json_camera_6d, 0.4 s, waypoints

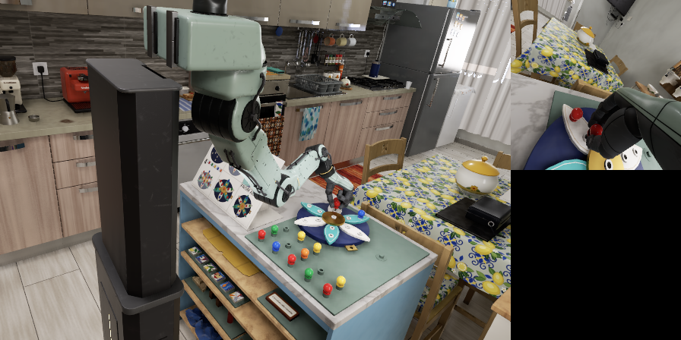R 334 140 1514, -6 90 43, 99 0 14, 12, tips 19 40 148, 31 71 150, 8 72 150, -14 51 67. Base. Camera 812, 11 -90 -43
{"arm": {"position": [0.334, 0.140, 1.514], "rotation": [-0.127, -0.433, 0.892, 0.990, -0.001, 0.140], "gripper": 0.012, "thumb": [0.019, 0.040, 0.148], "index": [0.031, 0.071, 0.150], "middle": [0.008, 0.072, 0.150], "ring": [-0.014, 0.051, 0.067]}, "base": [0.000, 0.000, 0.000]}

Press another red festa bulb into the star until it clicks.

{"arm": {"position": [0.331, 0.142, 1.517], "rotation": [-0.127, -0.435, 0.891, 0.990, -0.003, 0.140], "gripper": 0.001, "thumb": [0.020, 0.055, 0.144], "index": [0.029, 0.064, 0.147], "middle": [0.007, 0.064, 0.146], "ring": [-0.014, 0.051, 0.068]}, "base": [0.000, 0.000, 0.000]}
